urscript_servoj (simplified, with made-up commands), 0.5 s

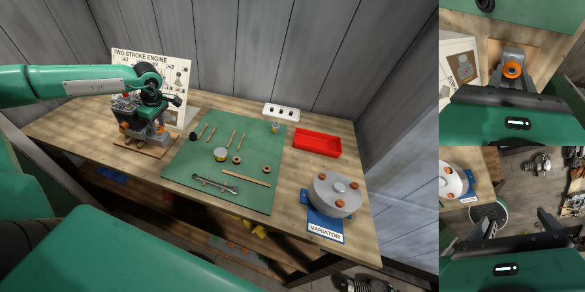R joints 150 83 -128 124 -72 104 -139, 397 -423 254, 0 0 -100, 0 -100 0, 110. L joints 115 70 -122 108 -90 83 -53, 525 446 98, 0 12 -99, -100 -1 0, 40. Torso joints 577. Base. Head 22 46. Camera 128 30 548, 64 26 -73, 37 -93 0
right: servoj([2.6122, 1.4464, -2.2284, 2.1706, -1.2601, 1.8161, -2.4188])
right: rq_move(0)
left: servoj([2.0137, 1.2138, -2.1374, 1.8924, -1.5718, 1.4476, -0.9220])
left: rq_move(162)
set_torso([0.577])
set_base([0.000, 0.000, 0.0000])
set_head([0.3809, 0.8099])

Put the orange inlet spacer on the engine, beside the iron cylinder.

left: servoj([1.9867, 1.2112, -2.1424, 1.8909, -1.5879, 1.4214, -0.9157])
left: rq_move(253)
set_head([0.3792, 0.8099])
